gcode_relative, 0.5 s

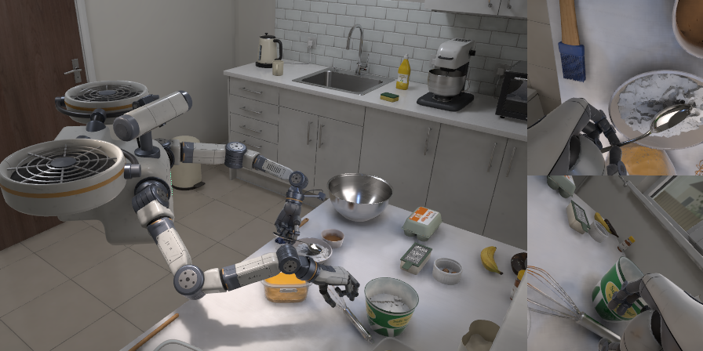R 586 -397 84, 32 -12 -94, 94 16 30, 38, tips 14 20 124, 23 73 125, 6 74 125, -10 40 66, -21 39 59. L 503 -93 71, -7 -93 -35, 36 -35 86, 0, tips 17 -37 107, 19 -51 109, 7 -45 63, -10 -43 55, -22 -42 50. Camera 235 -1384 975, 11 89 -44, 99 -12 1

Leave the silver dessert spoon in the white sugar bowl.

T1 G91 G1 X0.0 Y0.0 Z0.0 A0.0 B0.0 C0.0 S38.4
T2 G91 G1 X0.0 Y0.0 Z0.0 A0.0 B0.0 C0.0 S22.4
T2 M100 (thumb) -0.9 14.9 0.2
T2 M100 (index) -2.9 -21.3 -1.3
T2 M100 (middle) -0.5 0.7 8.1
T2 M100 (ring) 0.2 3.3 7.2
T2 M100 (little) 0.4 2.4 6.2
